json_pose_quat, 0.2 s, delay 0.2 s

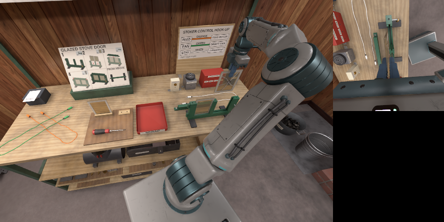R 374 -474 350, 2 -1 -100, -94 34 -3, 5. Base. Head -28 50. Camera -8 113 777, 57 -30 -77, -47 -88 0
{"arm": {"position": [0.374, -0.474, 0.350], "rotation": [0.006, -0.576, 0.817, -0.012], "gripper": 0.005}, "base": [0.000, 0.000, 0.000], "head": [-0.489, 0.872]}

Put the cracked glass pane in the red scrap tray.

{"arm": {"position": [0.436, -0.370, 0.348], "rotation": [0.042, -0.564, 0.821, -0.078], "gripper": 0.000}}
